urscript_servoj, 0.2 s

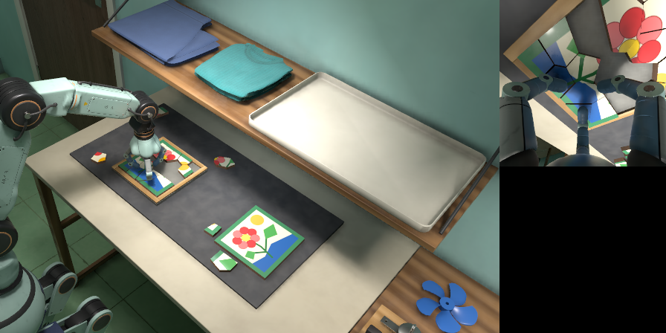R joints 9 7 99 3 60 53, 468 -69 42, 0 0 -100, 45 -89 0, 49, tips 0 -34 134, 27 15 133, -28 17 133. Torso joints 13. Base. Camera -238 -1015 1178, 58 44 -69, 66 -75 7
servoj([0.1651, 0.1180, 1.7320, 0.0470, 1.0542, 0.9179])
rq_move(167)
set_thumb([0.000, -0.034, 0.134])
set_index([0.027, 0.015, 0.133])
set_middle([-0.028, 0.017, 0.133])
set_torso([0.013])
set_base([0.000, 0.000, 0.0000])

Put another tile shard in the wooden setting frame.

servoj([0.1095, 0.1009, 1.7524, 0.0318, 1.0489, 0.9484])
rq_move(166)
set_thumb([0.000, -0.033, 0.133])
set_index([0.028, 0.016, 0.133])
set_middle([-0.029, 0.017, 0.134])
